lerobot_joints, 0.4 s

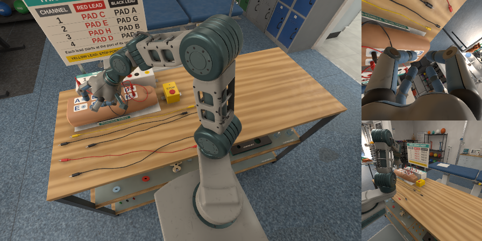R joints 17 -52 7 116 -23 18 -23, 530 328 1019, 25 63 -74, 18 72 67, 35, tips 0 -27 158, 27 0 157, 0 27 158, -27 0 158. Torso joints 566. Base. Head -18 56. Camera 8 141 1527, 53 -17 -83, -31 -95 0
{"j1.pos": 16.6, "j2.pos": -52.0, "j3.pos": 7.0, "j4.pos": 115.8, "j5.pos": -23.0, "j6.pos": 18.1, "j7.pos": -23.4, "grip.pos": 22, "thumb_x.pos": 0.0, "thumb_y.pos": -27.2, "thumb_z.pos": 157.6, "index_x.pos": 26.8, "index_y.pos": 0.0, "index_z.pos": 157.3, "middle_x.pos": 0.0, "middle_y.pos": 27.1, "middle_z.pos": 157.7, "ring_x.pos": -27.4, "ring_y.pos": 0.0, "ring_z.pos": 157.5, "t1.pos": 566.4, "forward.pos": 0.0, "left.pos": 0.0, "turn_left.pos": 0.0, "pan.pos": -18.1, "tilt.pos": 55.8}

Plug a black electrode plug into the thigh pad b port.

{"j1.pos": 19.5, "j2.pos": -50.6, "j3.pos": 12.0, "j4.pos": 121.6, "j5.pos": -34.2, "j6.pos": 9.6, "j7.pos": -14.0, "grip.pos": 22, "thumb_x.pos": 0.0, "thumb_y.pos": -27.3, "thumb_z.pos": 156.9, "index_x.pos": 26.5, "index_y.pos": 0.0, "index_z.pos": 157.8, "middle_x.pos": 0.0, "middle_y.pos": 27.1, "middle_z.pos": 157.6, "ring_x.pos": -27.5, "ring_y.pos": 0.0, "ring_z.pos": 157.5, "t1.pos": 566.4, "forward.pos": 0.0, "left.pos": 0.0, "turn_left.pos": 0.0, "pan.pos": -18.0, "tilt.pos": 55.8}
